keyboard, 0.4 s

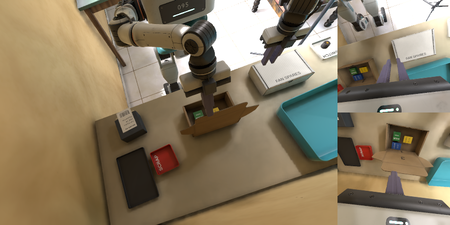R 42 554 211, 10 94 -33, 96 0 29, 0. L 300 641 450, -1 100 1, 98 0 19, 22. Base. Camera 846, -16 92 36, 99 17 0

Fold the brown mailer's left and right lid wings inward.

R> a7 f17 w18
